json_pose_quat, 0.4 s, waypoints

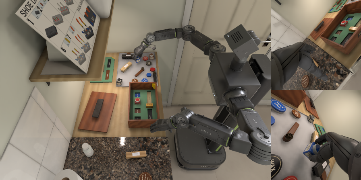R 605 -425 74, 20 -7 -98, 79 61 12, 35, tips 13 17 104, 20 64 105, 5 64 105, -8 34 52, -18 33 48. L 468 283 191, 0 0 -100, -97 25 0, 81, tips 13 10 103, 18 -89 104, 3 -90 105, -11 -90 102, -24 -88 86. Base. Camera 576 732 1088, 3 -63 -78, -100 -1 -3
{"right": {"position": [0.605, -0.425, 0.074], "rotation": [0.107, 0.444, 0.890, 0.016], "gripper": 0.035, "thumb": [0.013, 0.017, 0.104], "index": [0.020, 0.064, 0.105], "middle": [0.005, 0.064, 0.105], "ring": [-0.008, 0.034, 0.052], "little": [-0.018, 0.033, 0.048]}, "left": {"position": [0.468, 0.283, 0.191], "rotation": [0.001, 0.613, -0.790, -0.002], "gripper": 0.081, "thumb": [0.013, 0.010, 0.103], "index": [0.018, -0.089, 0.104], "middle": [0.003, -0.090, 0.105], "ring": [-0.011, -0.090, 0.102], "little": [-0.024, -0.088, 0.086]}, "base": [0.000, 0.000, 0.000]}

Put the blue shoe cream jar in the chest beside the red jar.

{"right": {"position": [0.602, -0.298, 0.123], "rotation": [0.124, 0.546, 0.829, -0.001], "gripper": 0.020, "thumb": [0.014, 0.037, 0.099], "index": [0.019, 0.053, 0.103], "middle": [0.004, 0.054, 0.102], "ring": [-0.008, 0.034, 0.051], "little": [-0.017, 0.033, 0.045]}, "left": {"position": [0.468, 0.284, 0.191], "rotation": [0.002, 0.613, -0.790, -0.001]}}
